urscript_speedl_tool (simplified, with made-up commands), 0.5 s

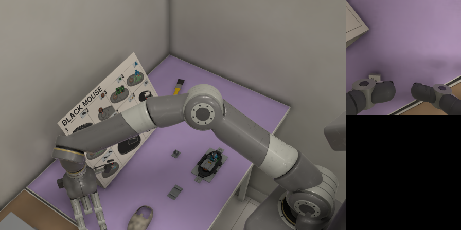R -284 1174 687, 1 100 -1, 34 -1 -94, 19, tips 0 -22 158, 30 123 159, 0 20 160, -30 125 157. Base. Camera 1220, 0 74 68, 100 0 0

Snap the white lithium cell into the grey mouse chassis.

speedl(in_tool([-0.035, -0.081, 0.038, 0.01, 0.00, -0.02]), a=5)
rq_move(224)
set_thumb([0.000, 0.000, 0.000])
set_index([0.000, 0.000, 0.000])
set_middle([0.000, 0.000, 0.000])
set_ring([0.000, 0.000, 0.000])
set_base([0.000, 0.000, 0.000])
